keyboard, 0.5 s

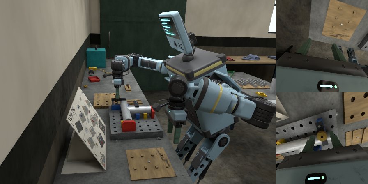R -123 499 1363, 0 100 0, -11 0 99, 50. L 155 434 743, 0 100 0, -16 0 99, 69. Base. Camera 649, 1 33 95, 100 -4 0

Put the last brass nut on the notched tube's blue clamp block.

R> a9 r57 w31
